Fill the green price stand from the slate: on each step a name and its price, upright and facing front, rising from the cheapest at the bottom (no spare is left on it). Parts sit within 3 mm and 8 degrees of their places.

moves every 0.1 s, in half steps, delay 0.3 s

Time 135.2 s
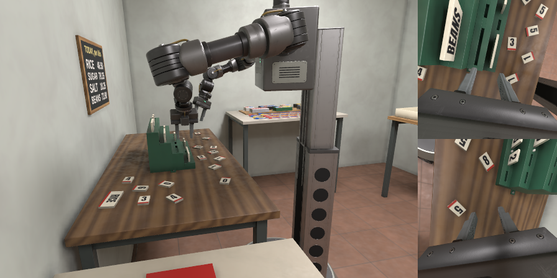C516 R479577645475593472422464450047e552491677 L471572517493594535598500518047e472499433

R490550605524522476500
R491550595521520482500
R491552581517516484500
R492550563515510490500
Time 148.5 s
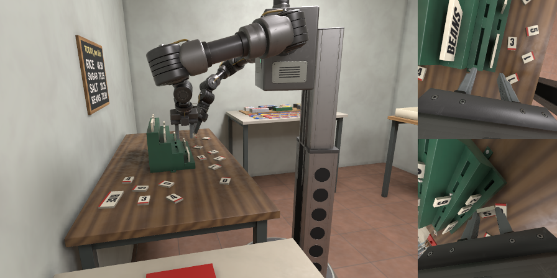C516 R472586601461587469517540590035e531497668 L471572517493594535598500518047e473499433

R458518503519482510500e465504477
R470516500511490506500
R483514498504496502500
hold
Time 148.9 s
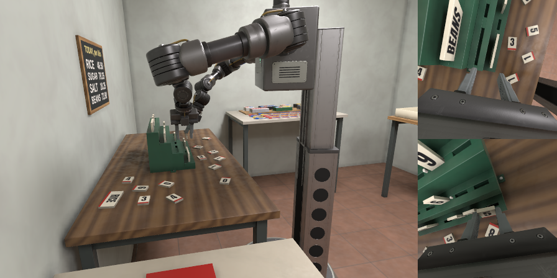C516 R462588602455587480489516598035e523498663 L471572517493594535598500518047e473499433

hold
hold
hold
hold
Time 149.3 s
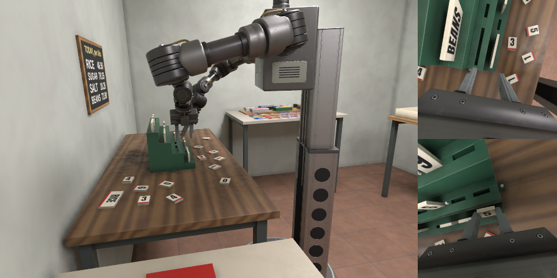C516 R459591602454587481485513598035e521499662 L471572517493594535598500518047e473499433

R500504500499500502500
R500510500
R500510500501502503500
R497508501
R495506502498500504500
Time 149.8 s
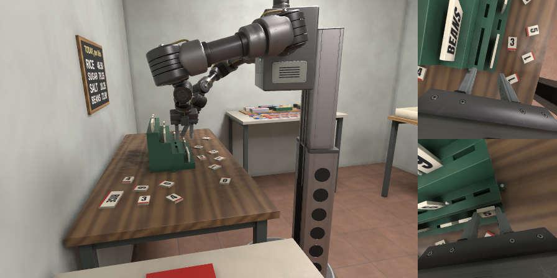C516 R459591602454587481485514598035e521499662 L471572517493594535598500518047e473499433

R495506504499500506500
R500506504500500509500
R504504502500498513500
R504504502501498516500
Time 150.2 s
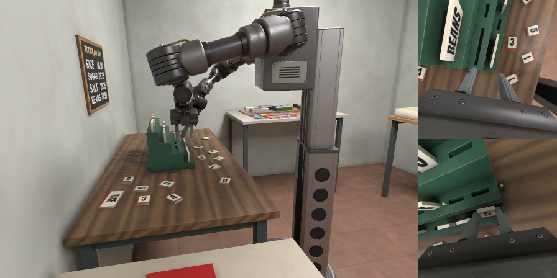C516 R458593603452586481486514598035e522501662 L471572517493594535598500518047e473499433

R505504503501498519500
R504504500504500518500
R505504498507500517500
R505506498507500517500
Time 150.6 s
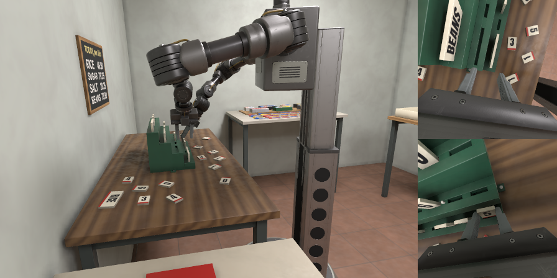C516 R459594603444581481484512598035e527504664 L471572517493594535598500518047e473499433

R505506498507498517500
R505506498506498514500
R505506498507500513510
hold
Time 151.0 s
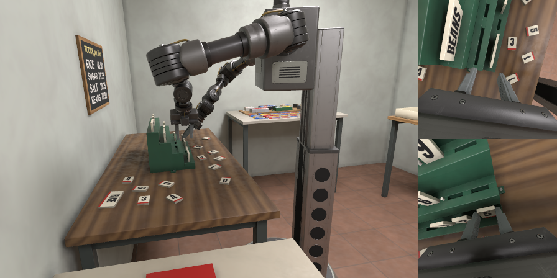C516 R460595603435574484482505598035e530509664 L471572517493594535598500518047e473499433

hold
hold
R501500498
hold
